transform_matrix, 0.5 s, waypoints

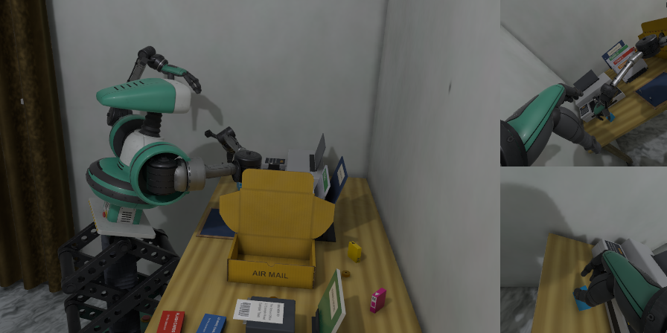R 512 229 862, 1 14 -99, 83 55 9, 15, tips 15 26 125, 15 69 126, 6 43 74, -10 40 66, -22 39 60. L 309 287 1189, 26 -17 -95, -79 53 -31, 96, tips 15 12 123, 21 -106 124, 4 -106 125, -13 -107 122, -28 -104 102. Base. Camera -224 -1515 1534, 40 86 -33, 91 -41 3
right matrix: -0.552 0.834 0.010 0.512 0.826 0.545 0.143 0.229 0.114 0.088 -0.990 0.862; gripper: 0.015; thumb: 0.015 0.026 0.125; index: 0.015 0.069 0.126; middle: 0.006 0.043 0.074; ring: -0.010 0.040 0.066; little: -0.022 0.039 0.060
left matrix: -0.557 -0.791 0.256 0.309 -0.831 0.530 -0.169 0.287 -0.002 -0.306 -0.952 1.189; gripper: 0.096; thumb: 0.015 0.012 0.123; index: 0.021 -0.106 0.124; middle: 0.004 -0.106 0.125; ring: -0.013 -0.107 0.122; little: -0.028 -0.104 0.102
base: 0.000 0.000 0.000

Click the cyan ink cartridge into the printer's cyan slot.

right matrix: -0.920 0.379 -0.102 0.524 0.374 0.925 0.062 0.205 0.118 0.019 -0.993 0.878; gripper: 0.024; thumb: 0.015 0.018 0.125; index: 0.015 0.076 0.126; ring: -0.010 0.040 0.065; little: -0.021 0.039 0.059
left matrix: -0.557 -0.790 0.255 0.309 -0.831 0.531 -0.169 0.286 -0.002 -0.306 -0.952 1.189
